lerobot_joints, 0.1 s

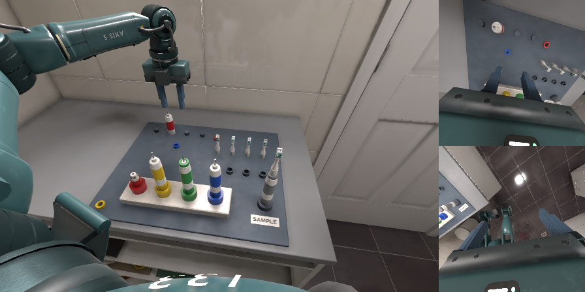R joints -19 137 37 103 -46 89 -145, 395 -271 341, 0 0 -100, 0 -100 0, 110. L joints 108 62 -104 83 -82 93 -140, 494 408 182, 0 -1 -100, 34 -94 0, 42. Torso joints 351. Base. Head 29 42. Camera 103 40 486, 65 36 -67, 48 -88 0
{"right_j1.pos": -18.9, "right_j2.pos": 136.8, "right_j3.pos": 36.8, "right_j4.pos": 102.7, "right_j5.pos": -45.5, "right_j6.pos": 88.5, "right_j7.pos": -144.8, "right_grip.pos": 100, "left_j1.pos": 107.6, "left_j2.pos": 62.1, "left_j3.pos": -103.6, "left_j4.pos": 82.9, "left_j5.pos": -81.8, "left_j6.pos": 93.0, "left_j7.pos": -139.9, "left_grip.pos": 38, "t1.pos": 351.4, "forward.pos": 0.0, "left.pos": 0.0, "turn_left.pos": 0.0, "pan.pos": 28.7, "tilt.pos": 42.2}

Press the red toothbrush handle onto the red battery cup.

{"right_j1.pos": -18.9, "right_j2.pos": 136.8, "right_j3.pos": 36.8, "right_j4.pos": 102.6, "right_j5.pos": -45.5, "right_j6.pos": 88.5, "right_j7.pos": -144.9, "right_grip.pos": 100, "left_j1.pos": 104.4, "left_j2.pos": 59.2, "left_j3.pos": -103.5, "left_j4.pos": 70.6, "left_j5.pos": -82.8, "left_j6.pos": 91.2, "left_j7.pos": -149.4, "left_grip.pos": 38, "t1.pos": 351.3, "forward.pos": -0.2, "left.pos": 0.1, "turn_left.pos": 0.0, "pan.pos": 28.5, "tilt.pos": 42.1}
